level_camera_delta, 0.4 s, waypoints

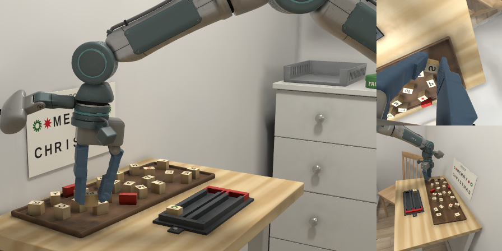R -187 334 978, -10 99 -3, -95 -10 -29, 24. Camera 394, 0 20 98, 100 -1 0

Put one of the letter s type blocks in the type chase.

R587494502501540501491
